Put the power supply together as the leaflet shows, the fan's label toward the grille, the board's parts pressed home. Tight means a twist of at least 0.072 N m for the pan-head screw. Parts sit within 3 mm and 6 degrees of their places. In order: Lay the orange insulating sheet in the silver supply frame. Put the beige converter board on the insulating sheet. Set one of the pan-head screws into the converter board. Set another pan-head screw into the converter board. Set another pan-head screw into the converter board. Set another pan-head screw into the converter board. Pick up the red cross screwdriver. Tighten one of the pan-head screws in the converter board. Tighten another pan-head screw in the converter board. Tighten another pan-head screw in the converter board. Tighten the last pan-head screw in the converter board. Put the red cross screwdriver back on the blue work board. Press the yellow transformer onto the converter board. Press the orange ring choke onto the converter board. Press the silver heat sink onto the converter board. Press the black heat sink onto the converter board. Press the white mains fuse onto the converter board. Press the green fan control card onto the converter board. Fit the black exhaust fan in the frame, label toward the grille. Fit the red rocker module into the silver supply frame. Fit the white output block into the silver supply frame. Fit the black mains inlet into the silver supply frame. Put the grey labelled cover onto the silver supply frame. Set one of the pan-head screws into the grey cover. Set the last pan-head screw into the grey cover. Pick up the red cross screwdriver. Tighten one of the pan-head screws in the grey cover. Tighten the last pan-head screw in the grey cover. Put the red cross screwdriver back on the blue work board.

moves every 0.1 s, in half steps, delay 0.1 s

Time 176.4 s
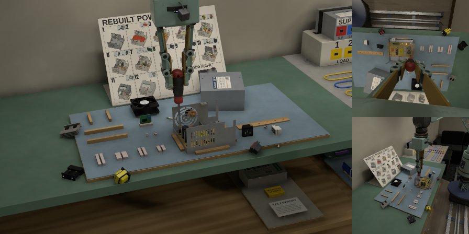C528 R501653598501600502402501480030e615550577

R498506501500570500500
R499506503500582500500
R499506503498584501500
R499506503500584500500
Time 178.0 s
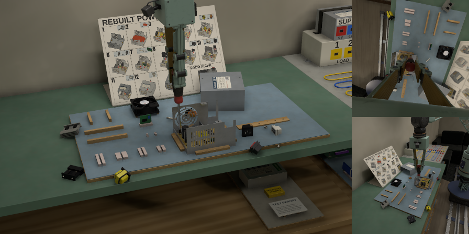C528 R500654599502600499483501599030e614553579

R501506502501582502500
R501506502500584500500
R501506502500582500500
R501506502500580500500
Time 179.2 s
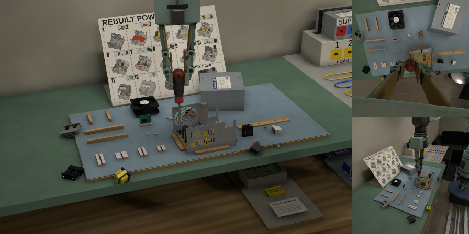C528 R502654600499600499600501491030e617548579

R502506499502582499500
R500506500502582499500
R502506499500580500500
R500506500500580500500
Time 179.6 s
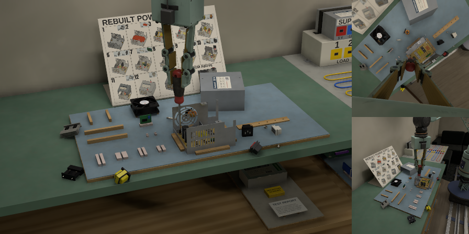C528 R502654599498600500576501436030e617547578

R500506500500580500500
R499506498502580499500
R501504497502572499500
R500496500502542499500
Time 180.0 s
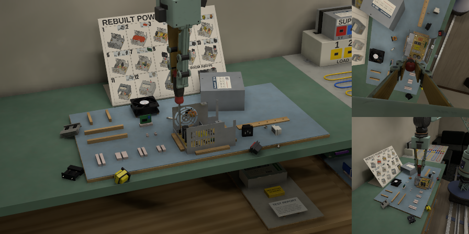C528 R502654599499600501529501404030e617547578

R501490502500502500500
R501490502500462500500
R500494500500434500500
R498498501500424500500
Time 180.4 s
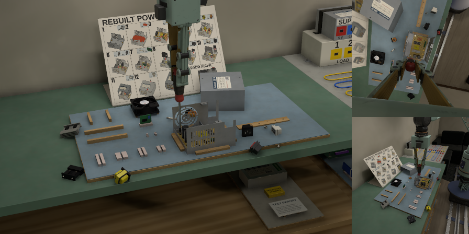C528 R502652599498600501550501413030e618546578

R499500503500424500500
R499500503500424500500
R499500503500424500500
R499498503500422500500
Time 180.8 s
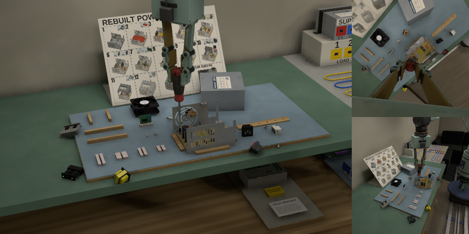C528 R502652599498600500590501456030e617547578

R498500501500422500500
R498500501500422500500
R498500501500420500500
R498500501500420500500
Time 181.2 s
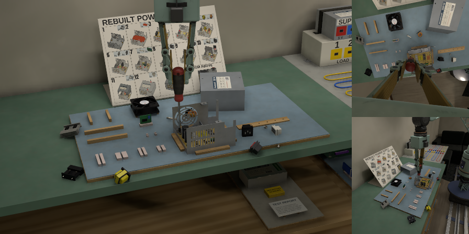C528 R501652600499600499599501515030e617548579

R498500501500420500500
R498500501500420500500
R498500501500420500500
R497500499500420500500
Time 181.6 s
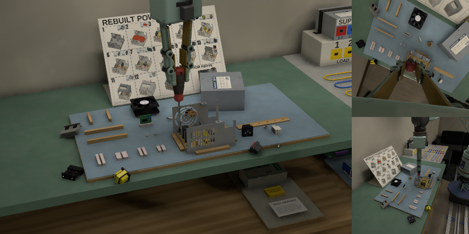C528 R501652600500600498572501569030e616549579

R497500499500420500500
R499500498500420500500
R499500498500420500500
R499498498500418500500
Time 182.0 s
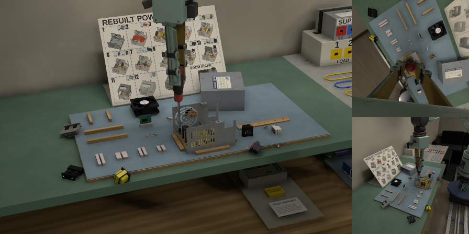C528 R501652599501600498518502598030e615551579

R499500498500422500500
R499508498500450500500
R499516498
R500514500
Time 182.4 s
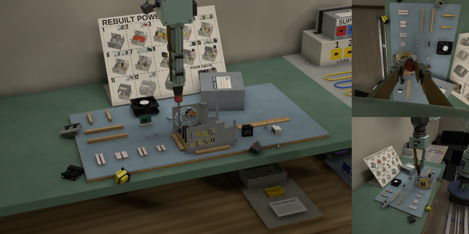C528 R500654599502600499480501598030e614552579

R500506500500500500500
hold
hold
R503506501501530502500
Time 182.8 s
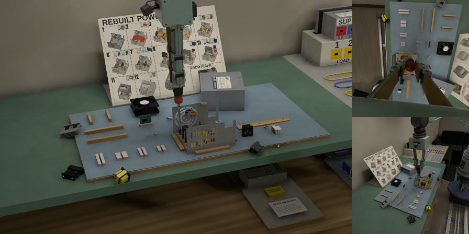C528 R500654599502600499480502598030e614552579

R503506501500558500500
R501506502500568500500
R501506502500568500500
R501506502500568500500
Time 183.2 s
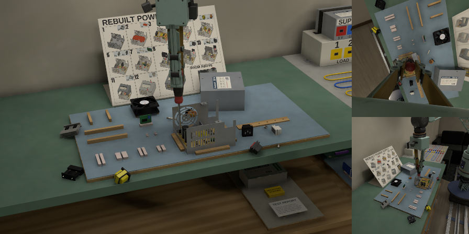C528 R501654599500600499526501596030e615551579

R501506502500570500500
R501506502500570500500
R503506501500568500500
R503506501500568500500
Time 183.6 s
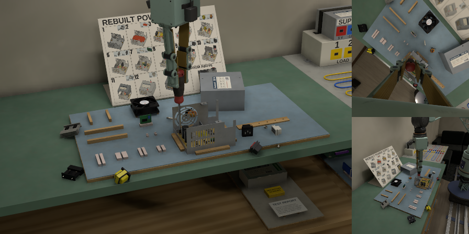C528 R501654600499600499571502571030e616549579

R501506502500570500500
R503506501500570500500
R501506502500570500500
R503506501500570500500
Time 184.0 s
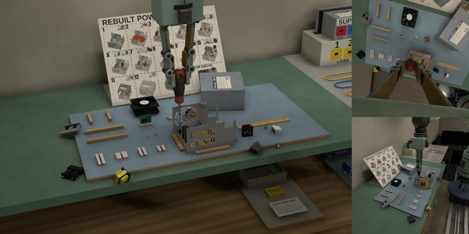C528 R502654600499600499596502527030e617548579

R502506499500566500500
R500506500500552500500
R500506500499536498500
R500506500500528500500
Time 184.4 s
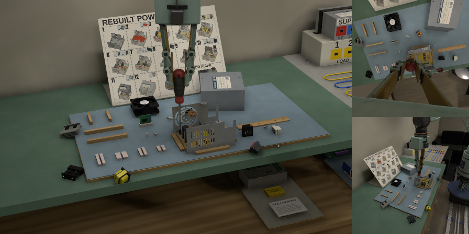C528 R502654600498600499599502490030e617547579

R500500500500502500500
hold
hold
hold
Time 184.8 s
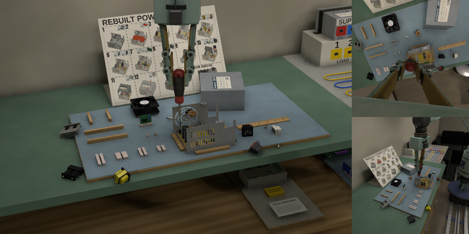C528 R502654600498600499599501489030e617547579

hold
R500500500500502500500
R500502500500520500500
R500504500502534499500
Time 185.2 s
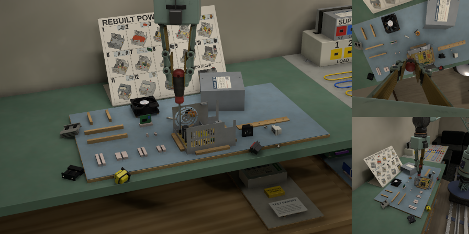C528 R502654600498600499599502483030e617547579

R500504500502526499500
hold
hold
R500504500500512500500
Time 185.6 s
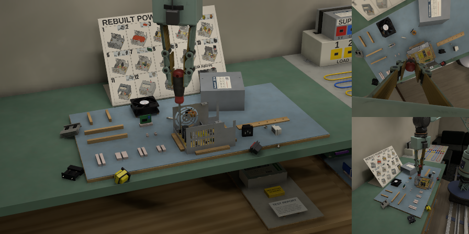C528 R502654600498600500596501474030e617547579

R500504500500518500500
hold
R500504500500506500500
hold
